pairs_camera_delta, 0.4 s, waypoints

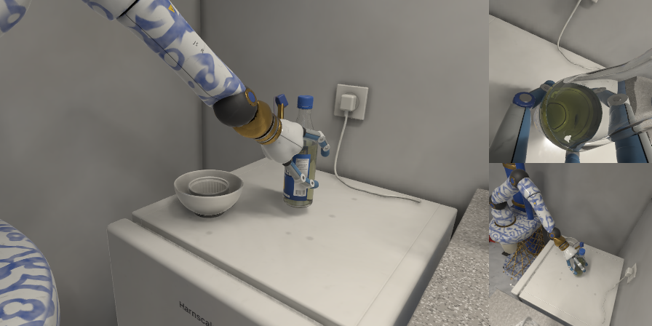R 140 -4 779, 62 37 69, 64 27 -72, 66, tips 0 -36 153, 29 20 151, -40 31 152. Camera 1226, 3 -94 -34

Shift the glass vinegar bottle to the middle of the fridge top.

position x=-1 y=-2 z=-2 rotation rx=+0.0 ry=-0.1 rz=-0.1 grip=-15 thumb thumb_x=+0 thumb_y=+27 thumb_z=-6 index index_x=-3 index_y=-7 index_z=+0 middle middle_x=+12 middle_y=-18 middle_z=-1
